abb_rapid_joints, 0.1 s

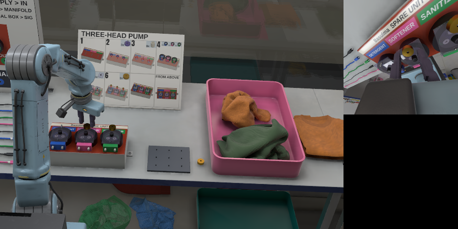R joints -9 20 -21 113 -5 56 -9, 491 -59 130, 0 0 -100, -40 -92 0, 32. Torso joints 471. Camera -809 -322 1177, 79 -3 -61, 1 -100 5
MoveAbsJ [-9.4,20.4,-21.5,113.1,-5.1,56.3,-9.2], vmax, fine, tool0;
g_MoveTo 32.2;
Set_torso [471.0];

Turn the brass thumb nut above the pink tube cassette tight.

MoveAbsJ [-4.2,19.0,-14.8,114.5,-8.2,55.2,-32.6], vmax, fine, tool0;
